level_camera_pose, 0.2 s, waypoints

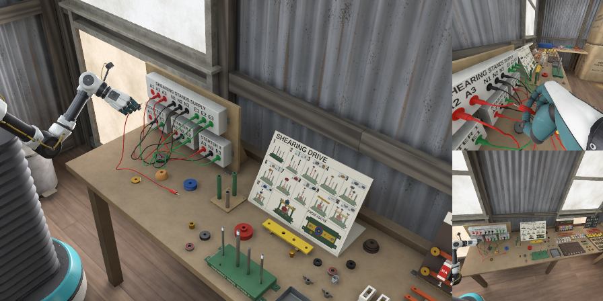R -370 1024 1686, 52 79 30, 68 -18 -71, 2, tips 18 34 106, 19 57 107, 6 45 63, -11 43 56, -22 42 51. Base. Camera 1271, 0 59 81, 100 0 0
R407756671552579530568482429002t500500500i500500500m500500500r500500500l500500500 B500500500

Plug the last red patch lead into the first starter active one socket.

R406757680550582528570480432000t501504498i501496497l501499501
